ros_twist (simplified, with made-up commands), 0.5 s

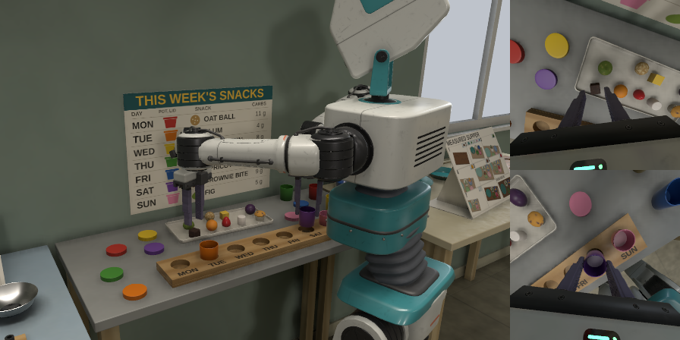R 322 -92 87, 0 0 -100, -87 -50 0, 51. L 570 169 67, 1 0 -100, 17 -98 0, 45. Base. Camera -425 1019 633, 63 -72 -30, -75 -66 2

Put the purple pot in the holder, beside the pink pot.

right_twist: {linear: {x: -0.001, y: -0.001, z: -0.052}, angular: {x: 0.00, y: 0.00, z: 0.00}}
right_gripper: {position: 0.045}
left_twist: {linear: {x: 0.000, y: -0.002, z: -0.063}, angular: {x: 0.00, y: 0.02, z: -0.03}}
left_gripper: {position: 0.045}
cmd_vel: {linear: {x: 0.000, y: 0.000}, angular: {z: 0.000}}
